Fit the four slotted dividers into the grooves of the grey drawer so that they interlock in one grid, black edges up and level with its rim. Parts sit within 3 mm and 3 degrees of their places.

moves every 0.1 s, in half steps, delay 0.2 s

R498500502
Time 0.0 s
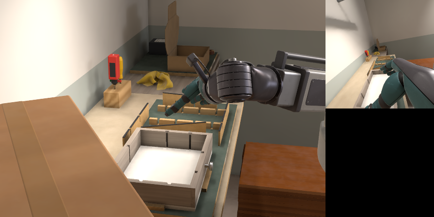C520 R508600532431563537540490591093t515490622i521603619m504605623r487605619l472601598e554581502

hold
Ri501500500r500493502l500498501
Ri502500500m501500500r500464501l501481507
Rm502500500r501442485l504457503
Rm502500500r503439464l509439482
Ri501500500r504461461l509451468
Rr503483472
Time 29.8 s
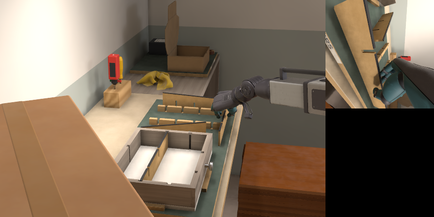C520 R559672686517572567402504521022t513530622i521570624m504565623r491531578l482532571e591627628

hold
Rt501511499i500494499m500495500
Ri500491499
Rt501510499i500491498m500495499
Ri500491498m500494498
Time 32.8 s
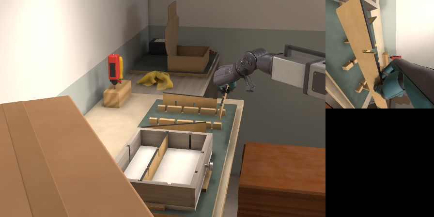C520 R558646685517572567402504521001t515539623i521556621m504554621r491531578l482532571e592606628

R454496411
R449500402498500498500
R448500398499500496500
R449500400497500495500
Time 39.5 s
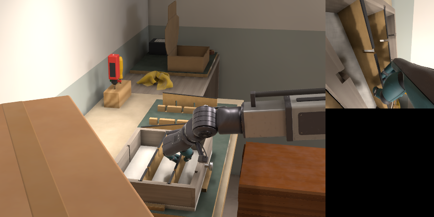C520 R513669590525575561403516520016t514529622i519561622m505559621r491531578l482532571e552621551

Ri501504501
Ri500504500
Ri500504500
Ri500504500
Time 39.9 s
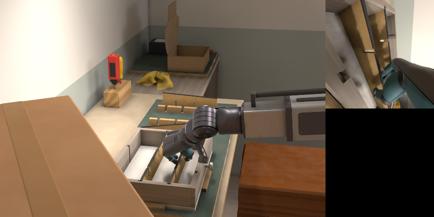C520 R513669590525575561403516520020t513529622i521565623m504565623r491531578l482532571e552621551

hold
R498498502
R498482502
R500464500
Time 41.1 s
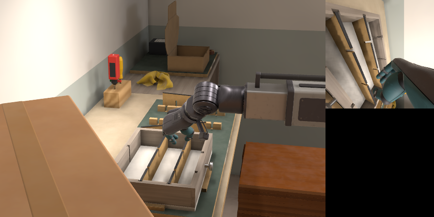C520 R513651590525575561403516520023t513530622i521570624m504565623r491531578l482532571e552607551

hold
B502495500
B507484500
B512473500
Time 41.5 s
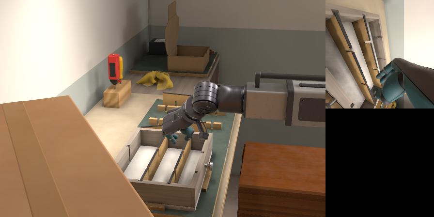C520 R513651590525575561403516520023t513530622i521570624m504565623r491531578l482532571e551607552

B516463500
B520455500
B523449500
B525444500
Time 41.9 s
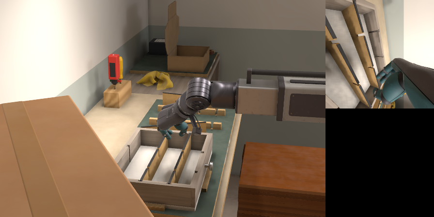C520 R508651601525575561403516520023t513530622i521570624m504565623r491531578l482532571e547607562

B525441500
B525442500
B525444501
B522450500
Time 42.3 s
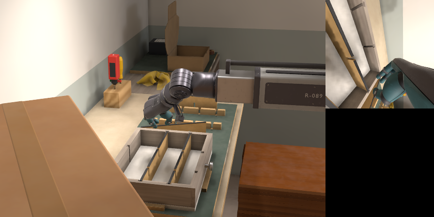C520 R497652625525575561403516520023t513530622i521570624m504565623r491531578l482532571e536607585

B519456500
B516464500
B512474500
R501498496 B507485500
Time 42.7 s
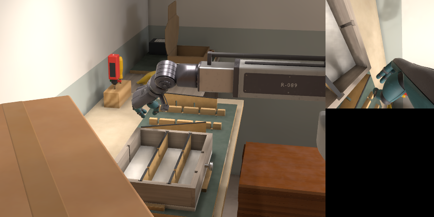C520 R486652647525575561403516520023t513530622i521570624m504565623r491531578l482532571e526607608

hold
hold
hold
hold
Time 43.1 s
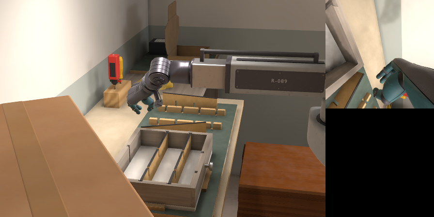C520 R483652654525575561403516520023t513530622i521570624m504565623r491531578l482532571e522607615

hold
hold
hold
R503502521500510500500
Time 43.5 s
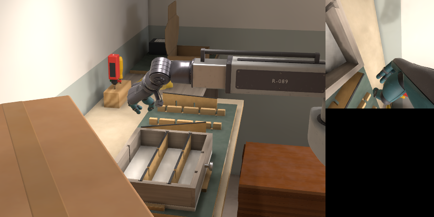C520 R483651654525575561403516520023t513530622i521570624m504565623r491531578l482532571e522607615

R505502545500520502500
R510502564497528504500
R514504575497534504500
R516504578500536502500
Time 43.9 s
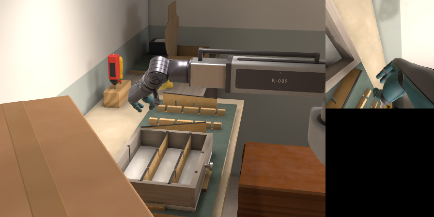C520 R485652662532576557407515533023t513530622i521570624m504565623r491531578l482532571e520607621

R518504578500538502500
R522504577499538504500
R524504575501536504500
R526502575502536502500
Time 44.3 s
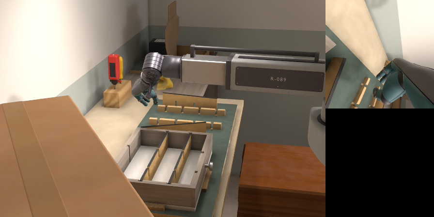C520 R489653677543577546417513555023t513530622i521570624m504565623r491531578l482532571e516607630

R526502573500536502500
R529504572501538504500
R531504568502538502500
R534502566502536502500
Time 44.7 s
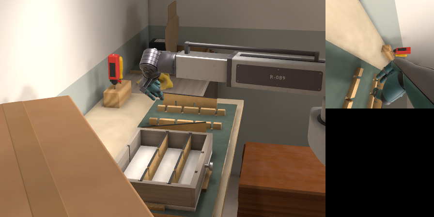C520 R496653693552579533436512576023t513530622i521570624m504565623r491531578l482532571e512608645

R534502566502536502500
R536504567502538502500
R536504563502538502500
R538504563504538503500
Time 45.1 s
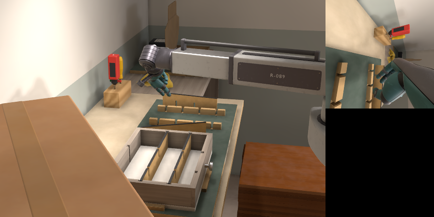C520 R504654707558580517459510591023t513530622i521570624m504565623r491531578l482532571e510608659

R539502559504536503500
R541502559504536503500
R541504557504536503500
R540506555502536502500
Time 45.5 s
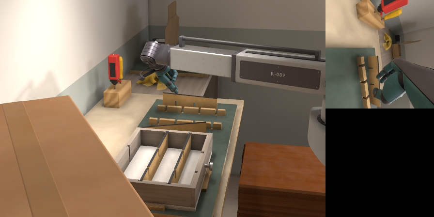C520 R513655720558581502487507599023t513530622i521570624m504565623r491531578l482532571e510609675

R540506553502536500500
R544508552504536501500
R541510547504534501500
R533512536502528500500
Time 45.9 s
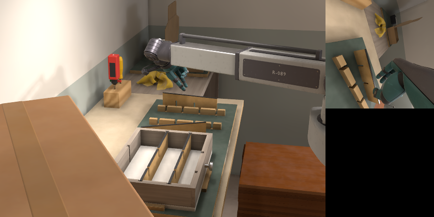C520 R522657732555582487515505599023t513530622i521570624m504565623r491531578l482532571e511610692

R522512526502520500500
R510508512
hold
R498500498500500500500
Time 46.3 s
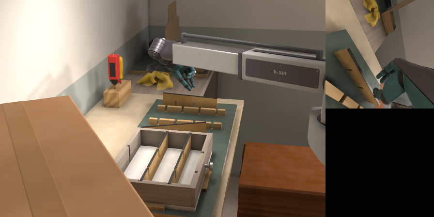C520 R529659739551583478533504594023t513530622i521570624m504565623r491531578l482532571e514613704

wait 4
R496498499
hold
hold
hold
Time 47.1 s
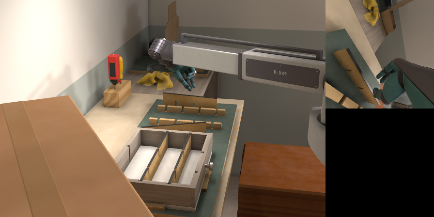C520 R528659739551583478533504594023t513530622i521570624m504565623r491531578l482532571e514613705

R487508496
R477520494502500498500
R481534495
R492542499
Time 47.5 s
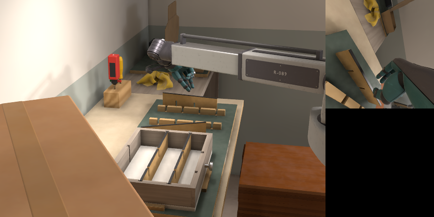C520 R526661738552583479533503594023t513530622i521570624m504565623r491531578l482532571e511615704

R498542500
R500536500
R500520500
hold
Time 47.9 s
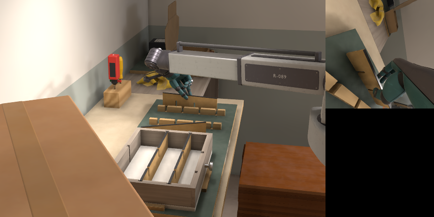C520 R525669738552583479533503594023t513530622i521570624m504565623r491531578l482532571e510621704

hold
hold
Rt502512499i500494499m500495500
Ri501491499
Ri500491499m500495500
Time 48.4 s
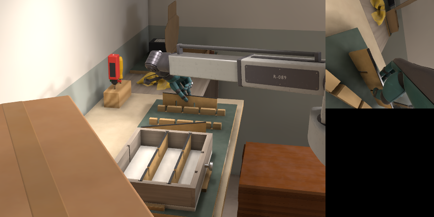C520 R525671738552583479533503594020t513532622i521569624m504564623r491531578l482532571e511623704

Ri500491498m500494498
R498500498i499491498m500493498
Rt500503499i499492498m500492497
Rt501506497i499491497m500493497
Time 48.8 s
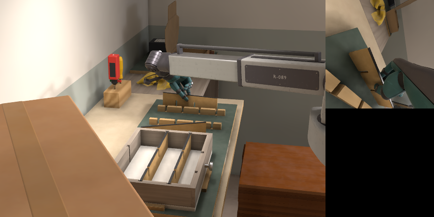C520 R525671738552583479533503594003t515540622i521558622m504558622r491531578l482532571e511623704

Rt501509496i500491497m500492496
Rt501511496m501492496
Rt502515495i500491497
Rt502517494m501493497
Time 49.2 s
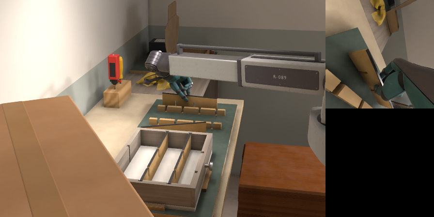C520 R525671738552583479533503594002t515538622i521554621m504554621r491531578l482532571e511623704

hold
R498496500
R498484500
R500468500
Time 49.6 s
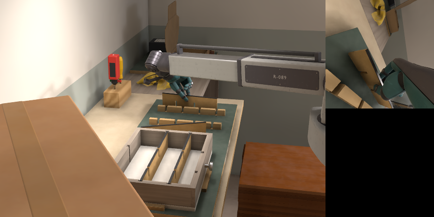C520 R525671738552583479533503594001t515538622i522555621m505554621r491531578l482532571e511623704

R500448500
R498430500498500498500
R498422500
R498422500500500500500
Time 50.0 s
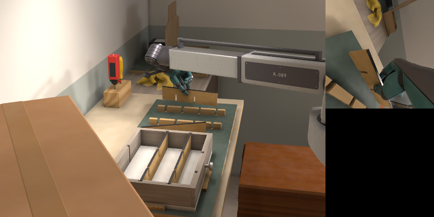C520 R525662738552583479533503594001t515538623i522555621m505554621r491531578l482532571e511617704

R500436498
R500452498
R498474500
hold
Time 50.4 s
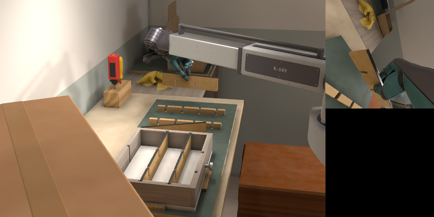C520 R525646738552583479533503594001t515538623i522555621m505554621r491531578l482532571e511602704

hold
hold
hold
B497499502
B488498508
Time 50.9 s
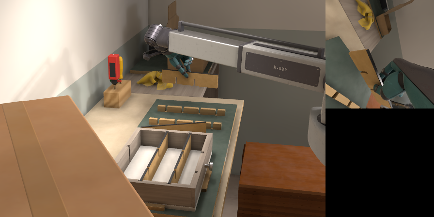C520 R525645738552583479533503594001t515538623i522555621m505554621r491531578l482532571e511601704

B476497516
B464496524
B454494530
B446493536
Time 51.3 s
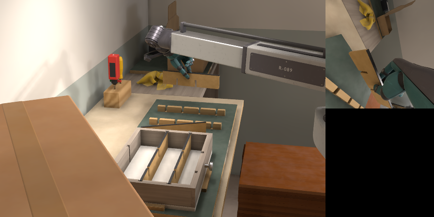C520 R528645734553582481529503596001t515538623i522555621m505554621r491531578l482532571e515601699

B442492540
B438491542
B439491541
B441492539
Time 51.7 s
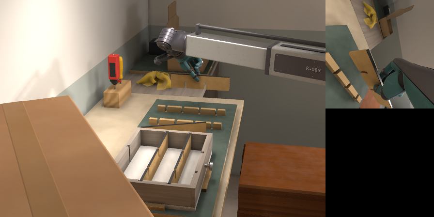C520 R536645725555583487519503598001t515538623i522555621m505554621r491531578l482532571e525601690

B446493536
B456494530
B466496523
B478498514
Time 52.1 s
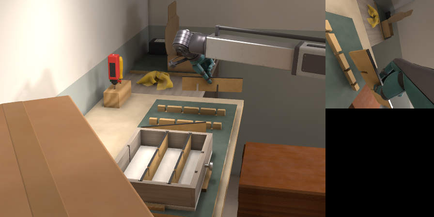C520 R547645716556583493508503600001t515538623i522555621m505554621r491531579l482532571e540601680

B491499506
hold
hold
hold
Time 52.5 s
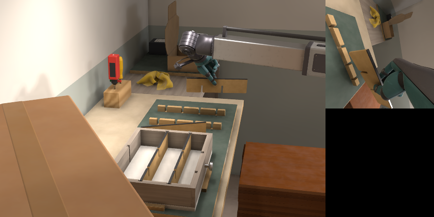C520 R550645713556583495504503600001t515538623i522555621m505554621r491531578l482532571e546601676

hold
hold
R498498498
hold
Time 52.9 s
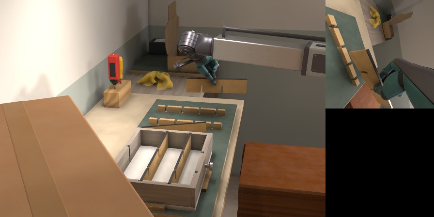C520 R550645713556583495504503600001t515538623i522555621m505554621r491531579l482532571e546601676

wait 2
R492498485500492500500
R487498467500482500500
R482500450500474500500
R478500440500468500500
R475500433500464500500
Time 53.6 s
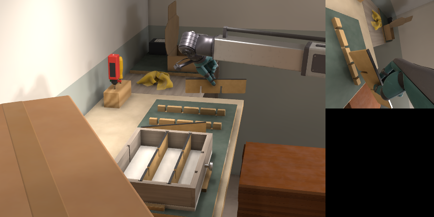C520 R548645710556583498498504600001t515538623i522555621m505554621r491531579l482532571e547601672

R475498433498464500500
R475498433498464500500
R475500433500462500500
R477500433500462500500
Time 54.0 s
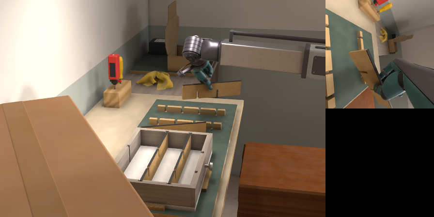C520 R543645697555582513472504596001t515538623i522555621m505554621r491531579l482532571e550601655

R477500433498464500500
R476500435498464500500
R474500435500464500500
R477500433500464500500
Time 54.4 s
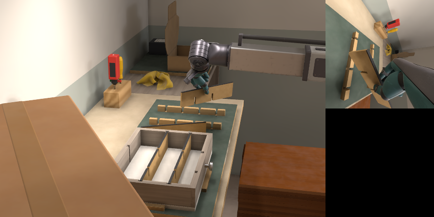C520 R537645681549582529443505582001t515538623i522555621m505554621r491531579l482532571e556601637

R477500433498464500500
R476500435498464500500
R476500435498464500500
R478500436500462500500
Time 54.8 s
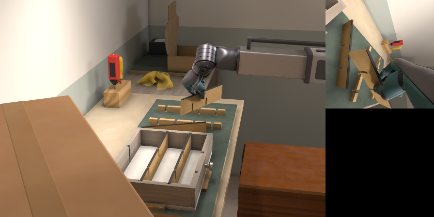C520 R532645668541582540425505566001t515538623i522555621m505554621r491531579l482532571e559601628

R476500435500462500500
R476500435498464500500
R478500436498464500500
R478500436500462500500
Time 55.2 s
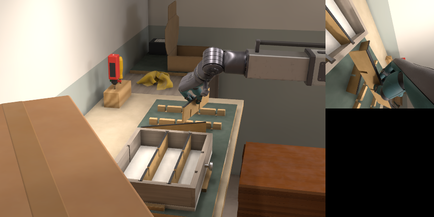C520 R527645655528582550409506542001t515538623i522555621m505554621r491531579l482532571e564601618

R478500438500462500500
R476500437498464498500
R478500440498464498500
R478500438500464500500
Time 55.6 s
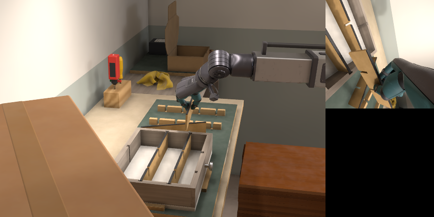C520 R521645640514582556401507514001t515538623i522555621m505554621r491531579l482532571e567601610

R478500438500464500500
R478500440498464500500
R476500439498462500500
R476500437500462500500
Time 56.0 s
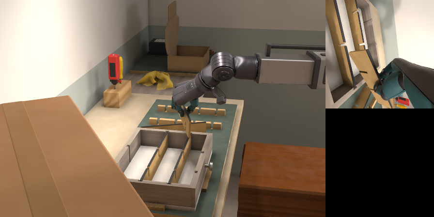C520 R516645627499581558401508487001t515538623i522555621m505554621r491531579l482532571e569600604

R478500440500464498500
R478502440498462498500
R476502439498462500500
R475500441500464500500
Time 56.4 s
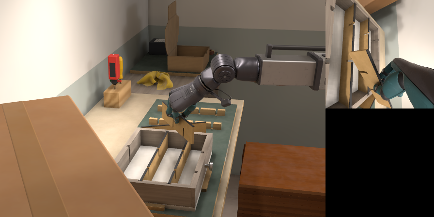C520 R510645611482581555410509457001t515538623i522555621m505554621r491531579l482532571e567600598

R475500441500464500500
R478500440498462498500
R477502442498462498500
R475502441500462500500
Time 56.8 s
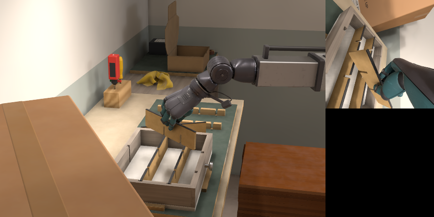C520 R505645599469581549424509436001t515538623i522555621m505554621r491531579l482532571e565600595

R475502441500462500500
R475500441500464500500
R475500443500464498500
R477502444500464498500
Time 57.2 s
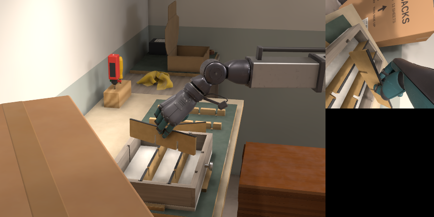C520 R500645585456581539445510417001t515538623i522555621m505554621r491531579l482532571e559600592

R479506446498466500500
R482514461498474500500
R488522476498482500500
R494516489
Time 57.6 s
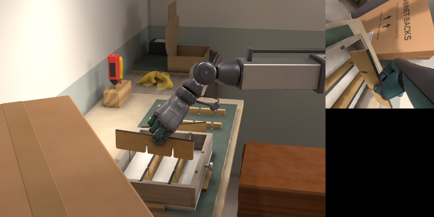C520 R494645572448581527468511406001t515538623i522555621m505554621r491531579l482532571e551600588

R498506498500498500500
hold
hold
R498500502
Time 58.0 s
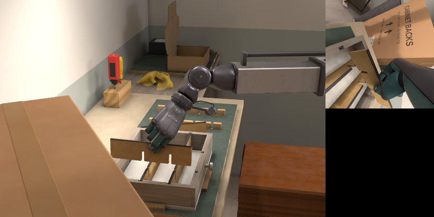C520 R493648568446581522476511403001t515538623i522555621m505554621r491531579l482532571e549603587

hold
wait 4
R502500502
hold
hold
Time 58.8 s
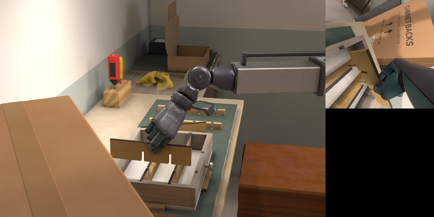C520 R493648568446581522476510403001t515538623i522555621m505554621r491531579l482532571e548603587

hold
R504504499500500498500
R511506496
R511508496502500498500
R509510497
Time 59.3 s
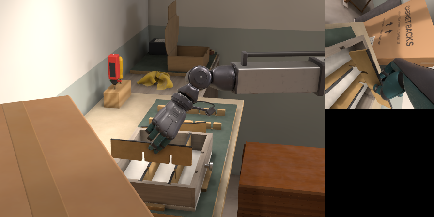C520 R493649569446581522476511403001t515538623i522555621m505554621r491531579l482532571e549603587

R507514497
R504514499500498498500
R500514500
R500516500
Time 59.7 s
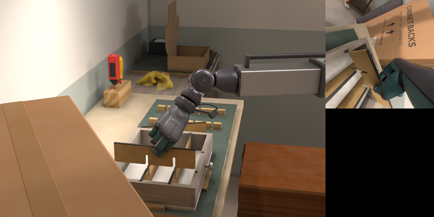C520 R496651568447581523476512404001t515538623i522555621m505554621r491531579l482532571e551605586

R500516500
R500516500
hold
R498504502
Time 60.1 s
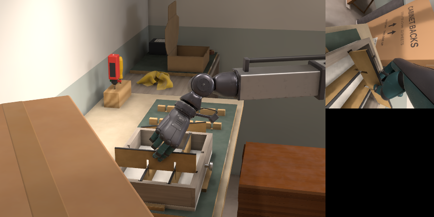C520 R496655567447582523477512403001t515538623i522555621m505554621r491531579l482532571e551608586

hold
R500500500
hold
hold
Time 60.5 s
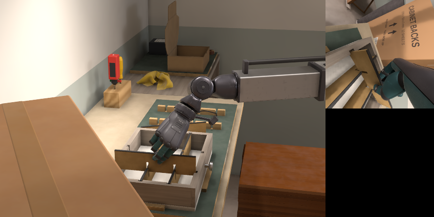C520 R496656568447582523477512403001t515538623i522555621m505554621r491531579l482532571e550609586

hold
R500512502
R500524502500502502500
R498528502
